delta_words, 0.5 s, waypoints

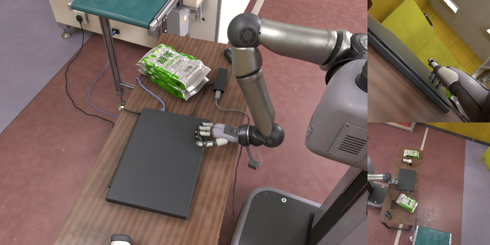R 63 846 576, -56 82 8, -79 -56 26, 0, tips 54 80 67, 19 68 88, 4 71 93, -12 66 89. Camera 858, 0 79 62, 100 0 0

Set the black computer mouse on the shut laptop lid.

R right 5 up 85 away 77 tipnear 10 cw 31 tipleft 6t501500500i500499501m500500500r500500500
